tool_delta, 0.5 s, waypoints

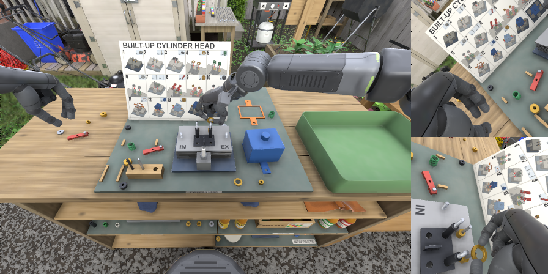R 18 376 420, 0 100 0, -82 0 57, 11, tips 17 29 107, 19 64 108, 6 45 63, -10 42 56, -22 41 51. L -332 253 297, 0 100 0, -26 0 -97, 12, tips 14 -33 125, 24 -60 126, 6 -60 125, -10 -40 66, -21 -39 60. Base. Head 0 45. Camera 495, 0 73 68, 100 0 0

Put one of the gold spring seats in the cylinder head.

R501502528500500501489t503521488i502480488m500500500r500500500l501499500 L500500500500500500500t500501500i499500500m500500500r500500500l500499499 B500500500
